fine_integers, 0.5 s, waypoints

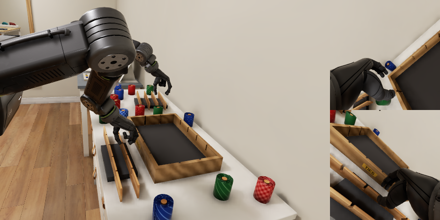R 445 -26 84, 0 0 -100, 100 0 0, 23, tips 13 23 103, 19 58 105, 5 59 104, -8 34 55, -18 33 49. L 662 201 193, -1 0 -100, -100 -1 0, 42, tips 13 -13 105, 20 -67 106, 5 -67 105, -8 -34 56, -18 -33 49. Base. Camera 301 -706 488, 37 86 -36, 93 -36 9
44536,-2589,8432,-22214,-22200,-7,2312,1308,2258,10330,1940,5797,10479,523,5861,10422,-804,3391,5495,-1761,3304,4948,66212,20137,19261,22298,-22105,-84,4159,1270,-1254,10452,1963,-6651,10553,522,-6695,10514,-844,-3372,5562,-1825,-3258,4946,0,0,0

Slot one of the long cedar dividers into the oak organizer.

44664,-2669,5005,-22215,-22190,-7,2292,1288,2278,10407,1958,5627,10505,522,5746,10456,-827,3391,5475,-1809,3307,4992,66337,20158,19177,22315,-22110,-61,4270,1278,-1166,10455,1971,-6686,10554,519,-6738,10515,-853,-3372,5511,-1801,-3254,4943,9,-16,0
